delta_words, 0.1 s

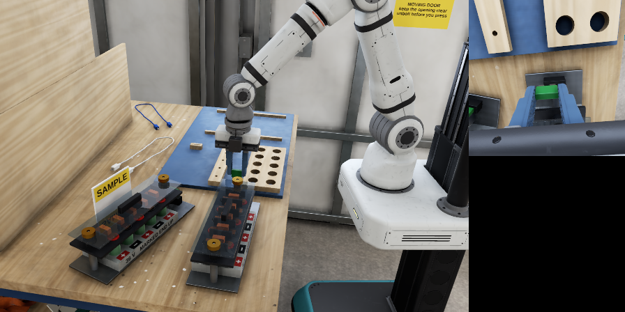R 21 567 989, 0 100 1, 98 0 -19, 28. Camera 667, 1 47 88, 100 -2 0

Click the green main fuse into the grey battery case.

R right 8 down 12 near 20 tipaway 0 close 27
